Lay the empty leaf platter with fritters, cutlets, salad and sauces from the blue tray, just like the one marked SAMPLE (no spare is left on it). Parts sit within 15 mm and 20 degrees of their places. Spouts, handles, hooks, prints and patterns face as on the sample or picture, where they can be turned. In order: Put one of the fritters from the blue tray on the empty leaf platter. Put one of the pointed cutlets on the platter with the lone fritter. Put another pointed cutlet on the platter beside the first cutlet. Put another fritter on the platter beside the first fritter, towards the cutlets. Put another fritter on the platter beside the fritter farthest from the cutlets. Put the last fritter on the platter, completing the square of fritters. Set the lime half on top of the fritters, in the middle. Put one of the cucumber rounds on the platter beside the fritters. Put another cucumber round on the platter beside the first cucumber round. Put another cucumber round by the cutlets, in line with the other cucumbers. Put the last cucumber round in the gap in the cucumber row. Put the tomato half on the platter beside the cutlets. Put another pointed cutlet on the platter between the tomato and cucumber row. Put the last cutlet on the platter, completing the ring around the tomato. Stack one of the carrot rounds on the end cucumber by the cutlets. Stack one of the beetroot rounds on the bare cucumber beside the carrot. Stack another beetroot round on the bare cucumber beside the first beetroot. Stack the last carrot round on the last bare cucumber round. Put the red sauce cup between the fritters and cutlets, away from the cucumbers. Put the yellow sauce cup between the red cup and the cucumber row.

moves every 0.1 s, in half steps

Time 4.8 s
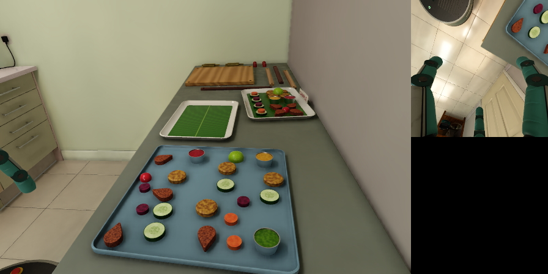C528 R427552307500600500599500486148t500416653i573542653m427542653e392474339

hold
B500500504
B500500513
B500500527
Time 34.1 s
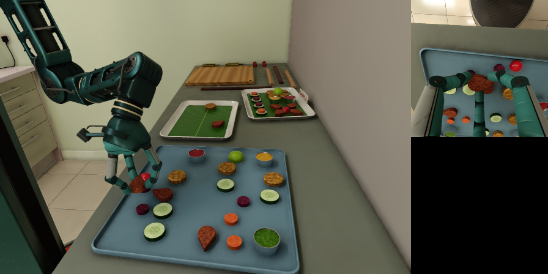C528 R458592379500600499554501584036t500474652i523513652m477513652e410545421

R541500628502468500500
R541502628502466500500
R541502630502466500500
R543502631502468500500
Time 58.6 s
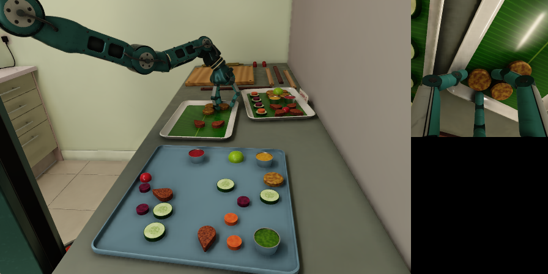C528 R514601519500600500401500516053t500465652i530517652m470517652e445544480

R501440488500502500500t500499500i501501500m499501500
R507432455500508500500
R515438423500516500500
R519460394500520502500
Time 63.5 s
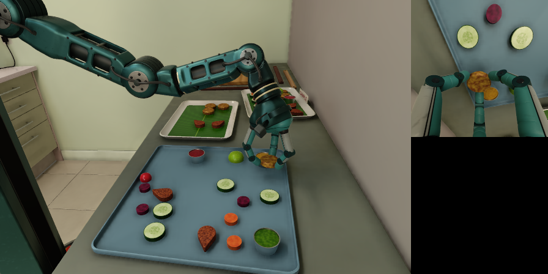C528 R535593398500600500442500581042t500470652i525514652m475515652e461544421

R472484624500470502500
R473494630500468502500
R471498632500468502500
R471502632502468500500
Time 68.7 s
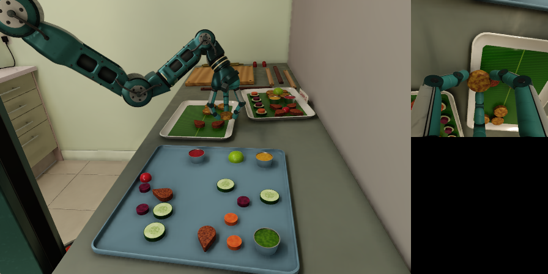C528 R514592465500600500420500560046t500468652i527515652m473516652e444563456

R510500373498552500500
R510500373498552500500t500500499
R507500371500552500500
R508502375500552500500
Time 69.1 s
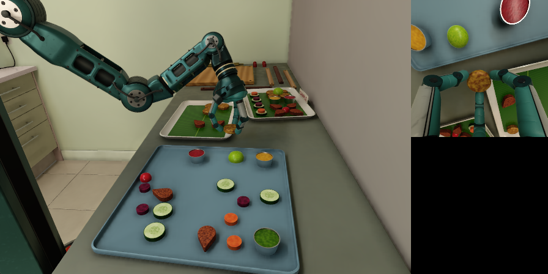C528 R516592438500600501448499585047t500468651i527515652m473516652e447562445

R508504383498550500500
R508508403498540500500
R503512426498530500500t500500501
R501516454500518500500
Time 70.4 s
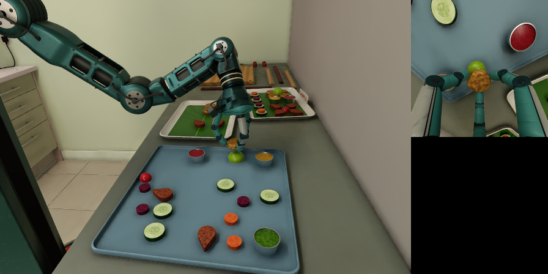C528 R517593422500600500467500595045t500468653i526515652m473515653e451560435

R494488587500462500500t500505498i493496497m507496497
R493492605500454500500
R492498617500448500500t500506498m507496497
R492500621500446500500m507496498
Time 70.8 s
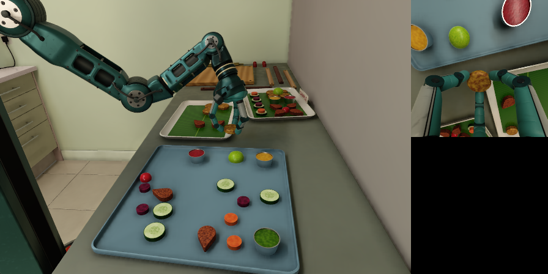C528 R516592444500600500438500579043t500470652i525514652m475515652e447563444

R492500621500444500500t500505499
R492500621500444500500
R492500621500446500500
R492500621502446500500
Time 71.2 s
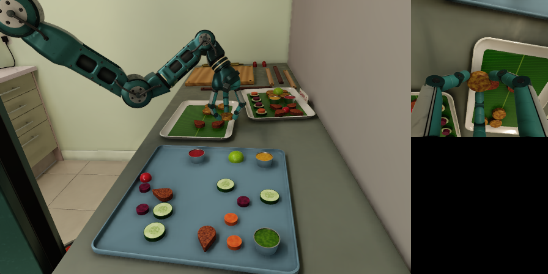C528 R514592469500600499413500549042t500470652i525514652m475514652e444563455

R492500621502444500500
R492500619502444500500
R494504615500448500500
R493508611500452500500
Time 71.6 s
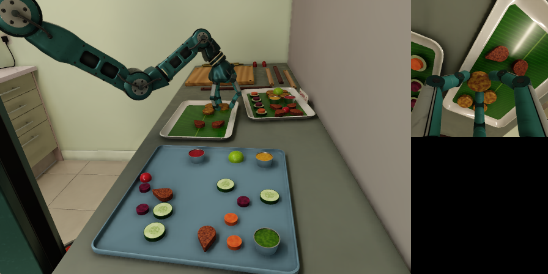C528 R512592494500600499401500512041t500470652i525514651m475514652e442560464

R494516593502460500500
R494522567502468500500
R498522536502482500500
R501516516502492498500
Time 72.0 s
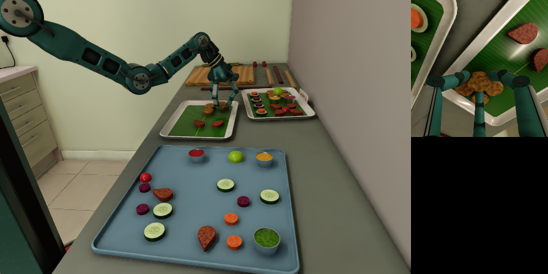C528 R512596506500600499400500493041t500470652i525514651m475514652e442558470

R500510504
hold
hold
hold
R500510498
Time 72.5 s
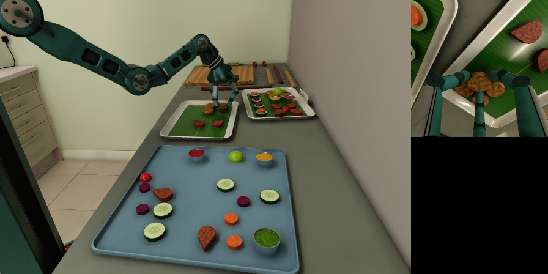C528 R511597506501600500400501492041t500470652i524514651m476514652e441558470

R500520498i495496499m505497498
R498524498i495496499
R500520500i496496499
R500516500i496496498
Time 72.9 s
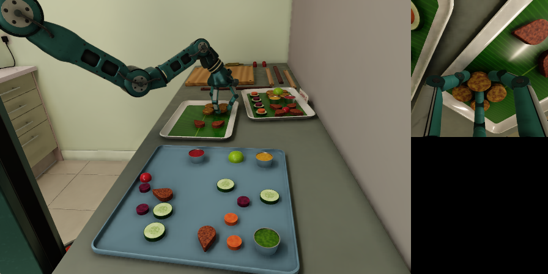C528 R511602506500600500400500492041t500470652i524514652m476514652e440559469

R500512500i497497499m504498499
Rt500501500i499499500m501499500
Rt500499500i501500500m499500500
Rt500498500i501501500m499501500
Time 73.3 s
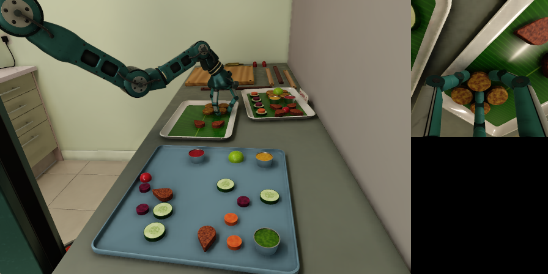C528 R511603506501600500400501492043t500469652i525515652m474515652e440560469

Rt500498500i502501500m498501500
Rt500497500i502501500m498501500
Rt500498500
Rt500499500i502501500m498501500
Ri502501500
hold
Rm499501500
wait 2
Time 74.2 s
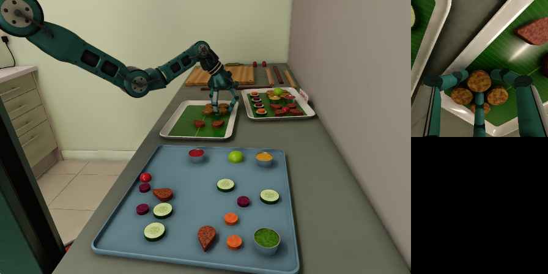C528 R511603506501600500400501492050t500466652i529517652m471517653e440560469

R500490500
R500480498
R501460490500504502500
R502450474500512502500
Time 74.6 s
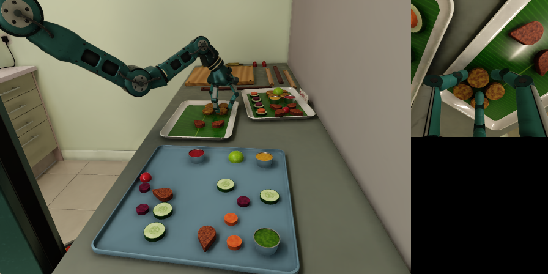C528 R511597505500600500400500494050t500466652i529517652m471517653e441559469

R504452438500528500500
R505468401500544500500
R508484379500554500500
R510496373500558500500
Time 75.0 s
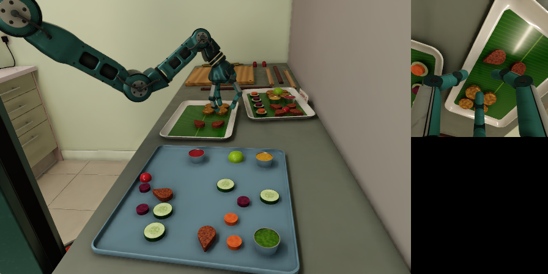C528 R513592485501600501403500526050t500466652i529517652m471517653e442561463

R509500371498558500500
R507500371498558502500
R508500373498558502500
R507502371498558500500
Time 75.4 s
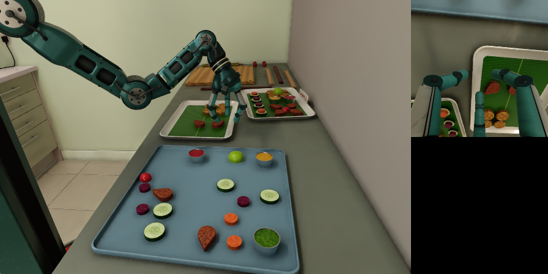C528 R515592458500600500422500563050t500466652i529517652m471517653e444564452

R509500371498558500500
R510500373500558500500
R510502377500556500500
R508506383498554500500
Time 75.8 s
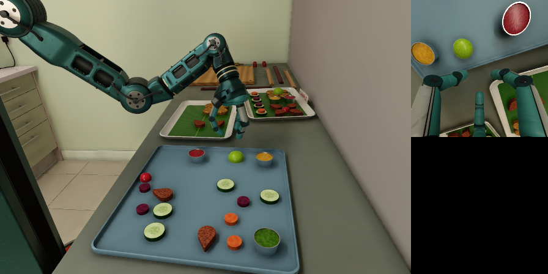C528 R517592432500600501454500589050t500466652i529517652m471517653e448562441

R505508401498546500500
R505512425498534500500
R503514456500520500500
R503514478500510500500
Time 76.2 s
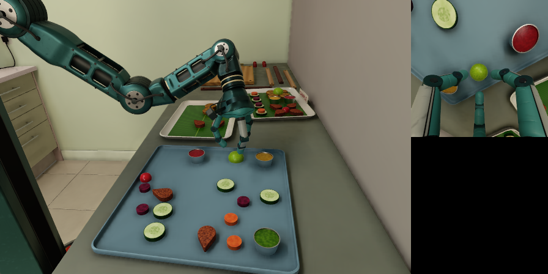C528 R517595418500600501474500597050t500466652i529517652m471517653e451560434

hold
R500504498
hold
hold
R500514502
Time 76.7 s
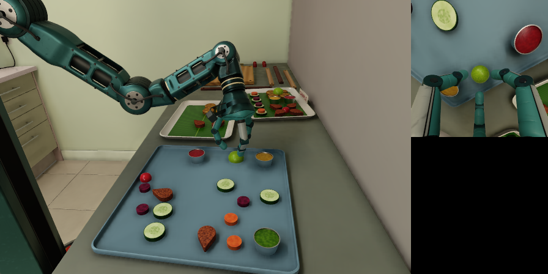C528 R518596418500600500475500597050t500466652i529517652m471517653e451560434

R500528502
R498534502
R500528500
R500522500
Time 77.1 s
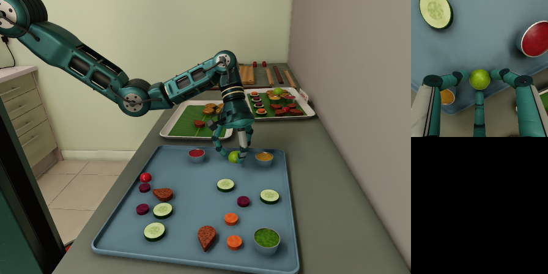C528 R517602418500600500475500597050t500466652i529517652m471517653e449562434

R500514500t500502500i498499500m503498500
R500508500t500505500i496498500m505497500
hold
Rt500504500i496498500m505497500
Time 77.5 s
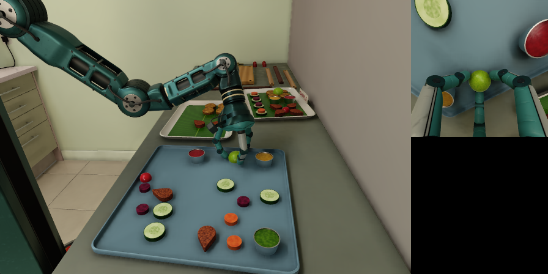C528 R518603418500600500475500597042t500471652i526515653m475515653e449562434

Rt500504500i499499500m502499500
Rt500501500
Rt500503499i494497498m506496498
Rt500505498i492495497m508495497
R498500500t500506498m509495497
R498492500
R500482500
R501462508
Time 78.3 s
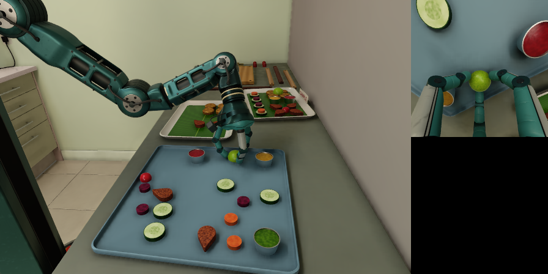C528 R517602418500600500475500597040t500473652i525514652m476514653e449562434

R499448520500498500500
R494448557500492500500
R490462591500488502500
R488480613498484502500
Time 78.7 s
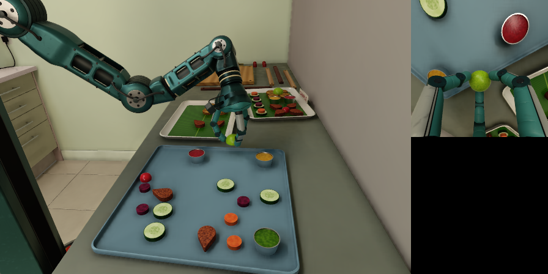C528 R516592428500600500470500595040t500473652i525514652m476514653e450560439

R486492619500484500500
R484498623500484500500
R486500621500484500500
R488500621500484500500
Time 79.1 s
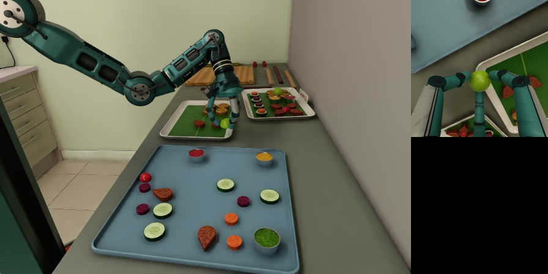C528 R513591453500600499459501591040t500473652i525514652m476514653e448560452

R486500621502484500500
R486500623502484500500
R486498623502482500500
R486500621500482500500
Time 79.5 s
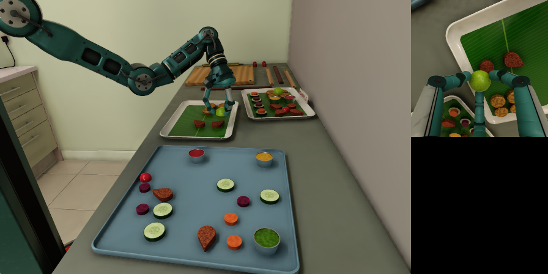C528 R510591479500600500449500586040t500473652i525514652m476514653e446556465

R486500619500484500500
R486502617502484500500
R487502611502486500500
R490504593502488500500
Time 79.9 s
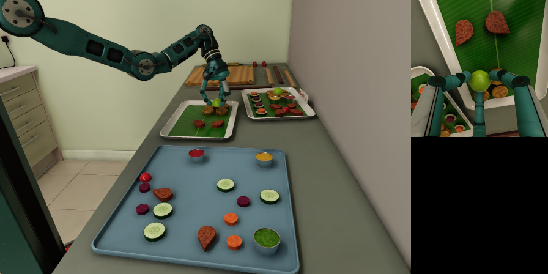C528 R507592503500600499439500579040t500473652i525514652m476514653e445547478

R493506573500490500500
R495510546500492500500
R498510524
R499506508
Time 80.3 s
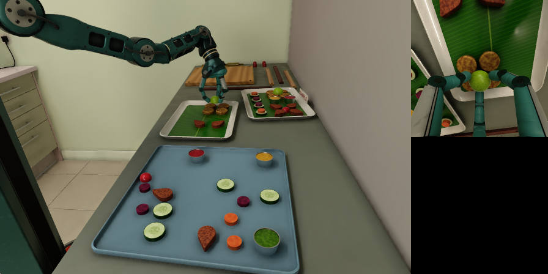C528 R506594514500600499435501576040t500473652i525514652m476514653e445539484

R500502502502500500500
hold
hold
R500510498
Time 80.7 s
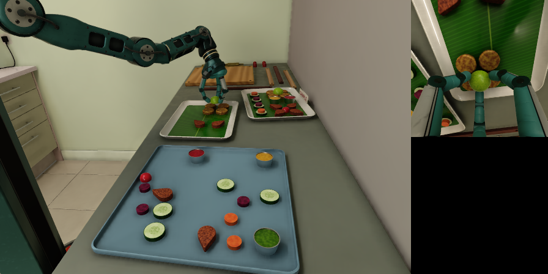C528 R506594514500600500435500576040t500473652i525514652m476514653e445539484

R502520498
R502524498
R502518498
R500514498
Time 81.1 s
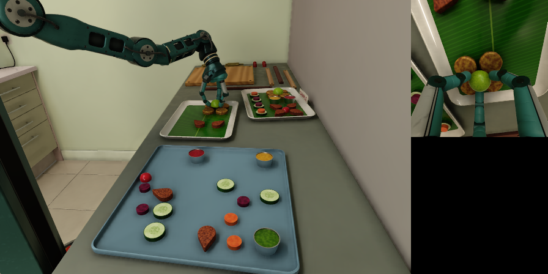C528 R506598514500600500435500576040t500473652i525514652m476514653e445539484

R500510500t500504499i494497498m506497498
Rt500501500i498499500m502499500
R500500500t500499500i501500500m499500500
Rt500499500i501501500m499501500
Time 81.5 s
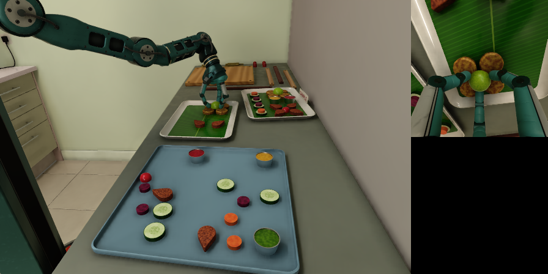C528 R506599514500600500435500576041t500472653i526515653m475514653e445539484

Rt500498500i502501500m498501500
R500500500t500498500i502501500
Rt500498500m498501500
Rt500498500
hold
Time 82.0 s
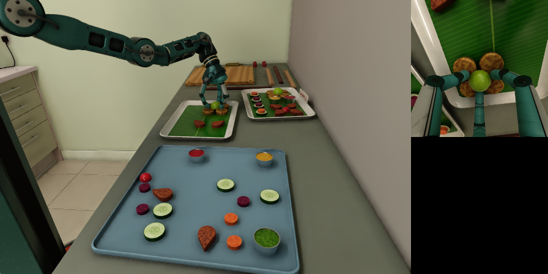C528 R506599514500600500435500576047t500468653i528516653m472516653e445539484

hold
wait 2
R500490500
R500480498
R501462490
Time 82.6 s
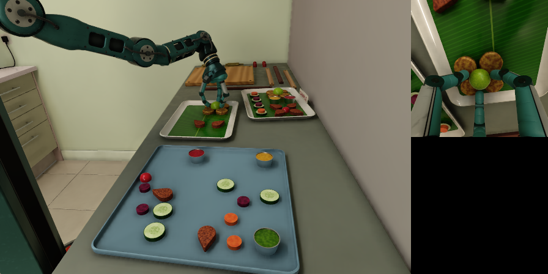C528 R506597514500600500435500576048t500468653i528516653m472516653e445539484

R504450476500502500500t500498500i501501500m498501500
R512456439
R520474402500504500500
R522492376500506500500
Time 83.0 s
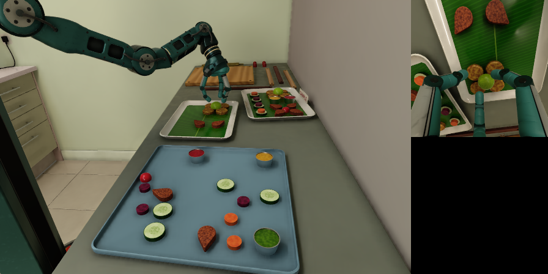C528 R509589502500600500436500577051t500466653i529517653m471517653e446546477

R524498372500506500500
R523500370498506502500
R522500372498506502500
R522500372500506500500
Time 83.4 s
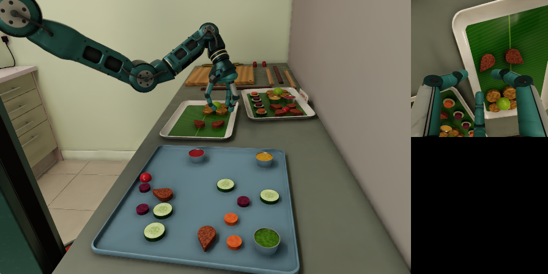C528 R513589476500600500440500580051t500466653i529517653m470517653e448555463

R524502372500504500500
R526500372498504500500
R524500372498506500500
R524500372500506500500
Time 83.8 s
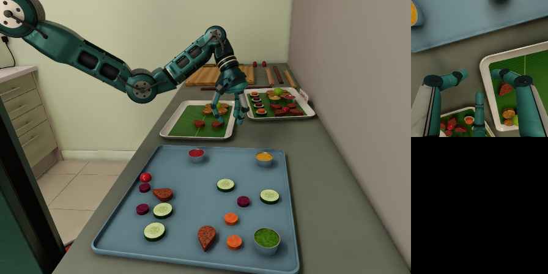C528 R518589449499600500443500582051t500466653i529517653m470517653e450558449

R524500372500506498500
R524498372498506498500
R524498372498506500500
R524500372500506500500
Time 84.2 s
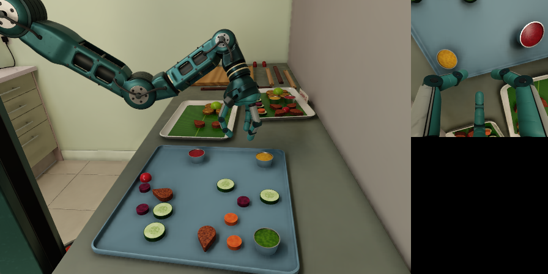C528 R523589423500600500446500584051t500466653i529517653m470517653e453557435

R524502372500506500500
R524500372500506498500
R524500374498506498500
R522504376
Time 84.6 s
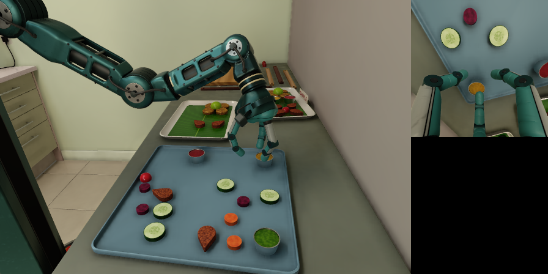C528 R528589396500600500450500586051t500466653i529517653m470517653e457550421

R520508384500504500500
R518518405500504498500
R513526431500504498500
R507528461
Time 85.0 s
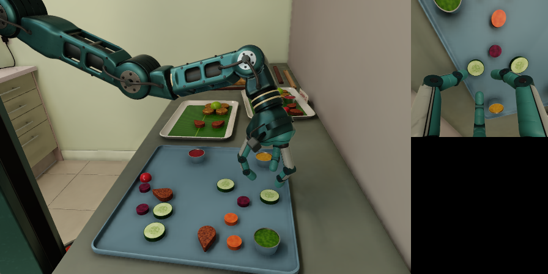C528 R532593376500600501452499588051t500466653i529517653m470517653e461540410

R503520484
R502512498
hold
hold
